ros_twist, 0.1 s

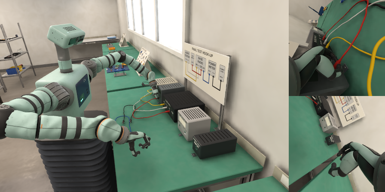R 430 -374 1051, 31 -10 -94, 75 63 18, 15, tips 14 20 90, 14 59 91, 5 36 62. L 497 432 887, 21 6 -98, -25 97 0, 2, tips 16 -28 90, 16 -48 91, 5 -38 52. Base. Camera 490 -945 1553, -6 91 -42, 100 4 -7

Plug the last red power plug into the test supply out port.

right_twist: {linear: {x: 0.000, y: 0.000, z: 0.000}, angular: {x: 0.00, y: 0.00, z: 0.00}}
right_gripper: {position: 0.015}
right_thumb: {thumb_x: 0.000, thumb_y: 0.000, thumb_z: 0.000}
right_index: {index_x: 0.000, index_y: 0.000, index_z: 0.000}
right_middle: {middle_x: 0.000, middle_y: 0.000, middle_z: 0.000}
left_twist: {linear: {x: 0.011, y: 0.004, z: -0.007}, angular: {x: 0.00, y: 0.00, z: 0.00}}
left_gripper: {position: 0.000}
left_thumb: {thumb_x: 0.011, thumb_y: -0.041, thumb_z: -0.020}
left_index: {index_x: 0.013, index_y: 0.031, index_z: -0.020}
left_middle: {middle_x: 0.000, middle_y: 0.000, middle_z: 0.000}
cmd_vel: {linear: {x: 0.000, y: 0.000}, angular: {z: 0.00}}
